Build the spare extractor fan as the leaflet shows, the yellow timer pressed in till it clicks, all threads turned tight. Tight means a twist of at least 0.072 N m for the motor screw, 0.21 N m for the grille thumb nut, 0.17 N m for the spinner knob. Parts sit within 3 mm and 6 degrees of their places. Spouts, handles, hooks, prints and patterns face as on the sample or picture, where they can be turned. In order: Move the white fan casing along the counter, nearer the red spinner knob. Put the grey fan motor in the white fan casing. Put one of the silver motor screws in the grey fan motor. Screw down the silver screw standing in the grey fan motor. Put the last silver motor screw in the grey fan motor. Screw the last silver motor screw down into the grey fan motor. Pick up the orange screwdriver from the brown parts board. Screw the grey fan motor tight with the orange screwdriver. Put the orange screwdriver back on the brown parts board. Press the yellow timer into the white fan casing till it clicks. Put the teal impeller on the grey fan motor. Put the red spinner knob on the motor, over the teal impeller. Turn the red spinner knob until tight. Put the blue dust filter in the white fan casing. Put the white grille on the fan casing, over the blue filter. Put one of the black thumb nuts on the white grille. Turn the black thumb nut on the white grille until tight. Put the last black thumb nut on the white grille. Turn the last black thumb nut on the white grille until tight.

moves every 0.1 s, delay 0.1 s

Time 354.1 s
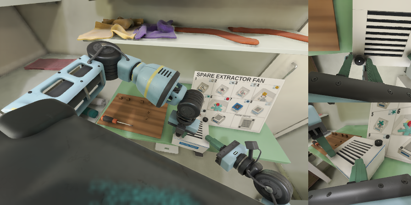C548 R563616299454536581587500549000e584624183 L530616305501600502597500474036e462541331

L500500500500449500500
L500501500500449499500e499500500
L500500501500454499500
L500500501500463500500
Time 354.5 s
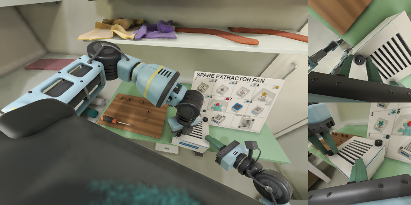C548 R563617300454536581587500549000e584624183 L530616305501600502585498552036e461542331

L500501500500475500500
L501500500500489500500
L500500500500497500500
hold
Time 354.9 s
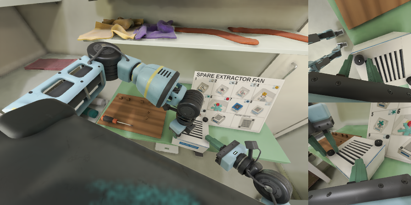C548 R563617300454536581587500549000e584624183 L530616305501600502575498566036e461542331

L500500501500500500480
hold
hold
hold
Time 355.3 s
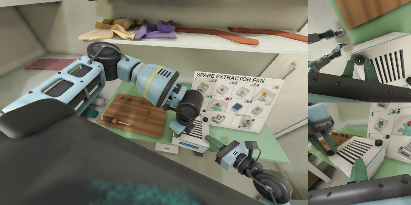C548 R563617300454536581587500549000e584624183 L530616305501600502575498566024e461542331

L501500500500507500500
L501500500500520500500
L501500500500533500500e501497499
L501500500500543501500
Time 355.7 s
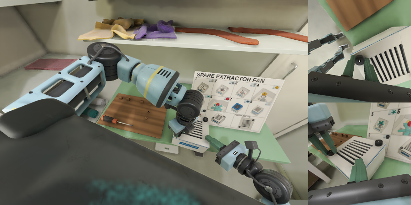C548 R563617300454536581587500549000e585624183 L530617306501600502594498534024e462542331

L500500500500548501500
L500501500500551501500e501498500
L500500500500551501500
L500500500500551501500
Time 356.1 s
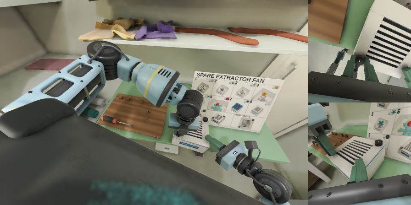C548 R563617300454536581587500549000e584624183 L530617306501600502591500459024e461542331

L500500500500551501500e502499500
L500500500500551501500
L500500500501551501500
L500500500501551501500e502497499
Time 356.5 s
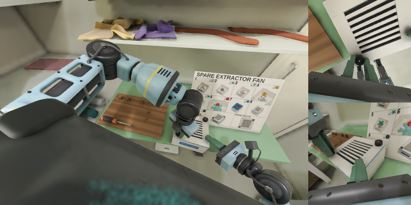C548 R563617299454536581587500549000e584624183 L530616305501600502545501411024e461542331

L500500501501550501500
L500500501501550501500
L500500501501551501500e502498499
L500500501501551501500
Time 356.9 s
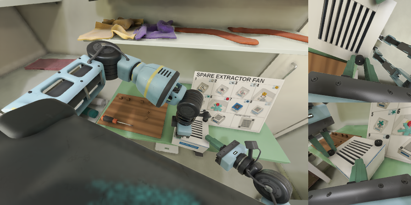C548 R563617300454536581587500549000e585624183 L530617305501600502461502408024e462541331

L500500501501551500500
L500500501501551500500e501498500
L500500501501551500500
L500500501501551500500
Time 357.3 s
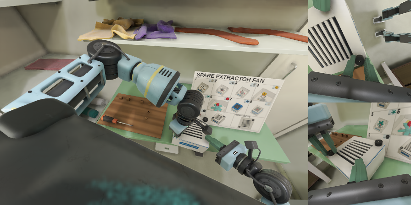C548 R563617300454536581587500549000e584624183 L530617305501600502412501452024e462541331

L500500501500551500500e500498500
L500500501500551500500
L500500501500551500500
L501500500500552500500e501498499
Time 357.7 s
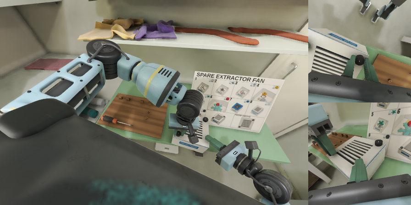C548 R563617300454536581587500549000e584624183 L530617306501600502407500536024e462541331

L501500500500547500500
L501500500500539500500
L500500499500527500500
L500500499500513500500
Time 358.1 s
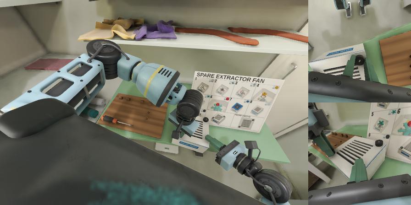C548 R563617300454536581587500549000e585624183 L530617306501600502435499576024e462541331

hold
hold
L501500499500504500500
L501500499500508500500
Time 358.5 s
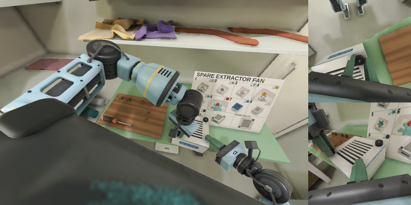C548 R563617300454536581587500549000e585624183 L530617306501600502437499578024e462541331

L501500499500511501500
L500500499500513501500
L500500499500512500500
L501500499500510500500
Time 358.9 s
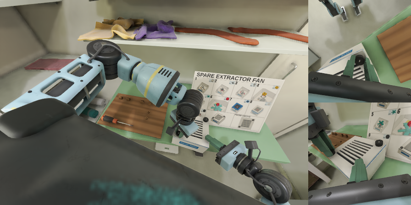C548 R563617300454536581587500549000e584624183 L530617306501600502450499587024e461541331

hold
hold
hold
L501500499500501500512
hold
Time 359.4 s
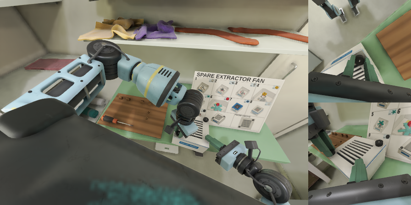C548 R563617300454536581587500549000e585624183 L530617306501600502454499589024e462541331

hold
hold
hold
hold
R500502500 L499489502501500499514e497489500
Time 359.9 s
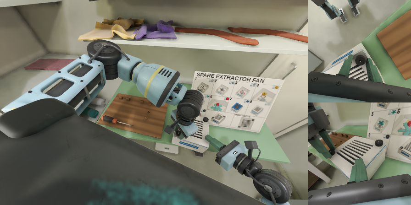C548 R563617300454536581587500549000e585624183 L530616306501600502454499589036e462541331

R501499499 L496479504502500497500
R504495498 L490478509505500492500
R507490496 L485482514507500488500
R513488493 L482483518509500486500
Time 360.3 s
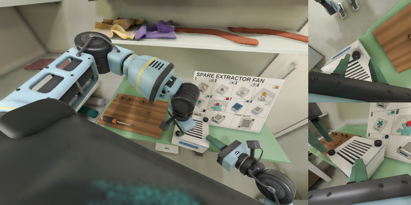C548 R565615299454537581587500549000e586623183 L526608309512599509454497589050e451535332

R519489491500500500540 L482484517509500485500
R522490489 L485486514508500487500
R523491489 L488489511506500490500
R522491490 L494494507503500494500
